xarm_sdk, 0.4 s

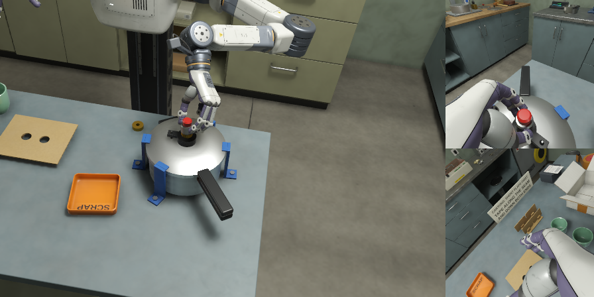R 483 -177 1155, 57 59 -58, 50 -80 -33, 96, tips 15 -12 123, 21 106 124, 4 106 125, -13 107 122, -28 104 102. L 575 281 973, 47 -31 -83, -56 -83 0, 27, tips 15 -24 125, 24 -66 126, 6 -66 125, -10 -40 66, -21 -39 59. Camera 1412 413 1777, -69 -3 -72, -14 99 9
right.set_servo_cartesian([482.5, -176.8, 1154.6, -150.1, -48.3, 8.4])
right.set_gripper_position(850)
right.move_thumb(14.9, -12.0, 123.1)
right.move_index(21.1, 105.6, 124.2)
right.move_middle(3.9, 106.3, 125.3)
right.move_ring(-12.6, 106.7, 121.6)
right.move_little(-28.1, 104.4, 102.2)
left.set_servo_cartesian([574.8, 280.6, 973.3, 179.8, -34.2, -33.8])
left.set_gripper_position(237)
left.move_thumb(15.1, -24.4, 124.6)
left.move_index(23.8, -66.5, 125.8)
left.move_middle(6.3, -65.8, 125.5)
left.move_ring(-10.1, -40.3, 65.9)
left.move_little(-21.5, -39.3, 59.5)

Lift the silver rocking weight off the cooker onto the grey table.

right.set_servo_cartesian([482.5, -176.9, 1154.6, -150.0, -48.3, 8.4])
left.set_servo_cartesian([574.8, 280.3, 973.2, 179.8, -34.2, -33.8])
left.set_gripper_position(94)
left.move_thumb(16.2, -38.6, 121.6)
left.move_index(22.5, -59.3, 123.6)
left.move_middle(5.6, -58.4, 123.5)
left.move_ring(-10.1, -40.3, 61.5)
left.move_little(-20.3, -40.3, 55.1)
